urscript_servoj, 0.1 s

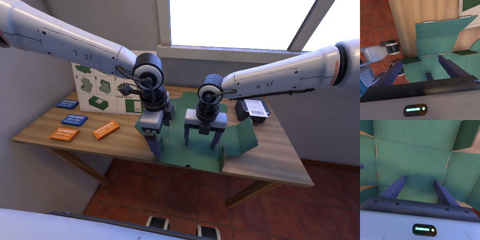R joints 110 13 -120 98 -72 64 -102, 425 -32 815, 1 0 -100, -3 -100 0, 96. L joints 124 27 -124 114 -70 64 -18, 398 114 868, 4 0 -100, 100 -2 4, 126. Torso joints 276. Base. Head 8 47. Camera 146 11 1245, 68 10 -73, 14 -99 0
servoj([1.9284, 0.2193, -2.0862, 1.7108, -1.2536, 1.1138, -1.7829]) # right
rq_move(64) # right
servoj([2.1634, 0.4786, -2.1674, 1.9955, -1.2141, 1.1114, -0.3101]) # left
rq_move(5) # left
set_torso([0.276])
set_base([0.000, 0.000, 0.0000])
set_head([0.1413, 0.8204])

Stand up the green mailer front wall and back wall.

servoj([1.9070, 0.2142, -2.1015, 1.7070, -1.2685, 1.0973, -1.7903]) # right
rq_move(63) # right
servoj([2.1673, 0.4752, -2.1535, 1.9352, -1.2112, 1.1326, -0.3521]) # left
rq_move(7) # left
set_torso([0.275])
set_base([0.000, 0.000, -0.0005])
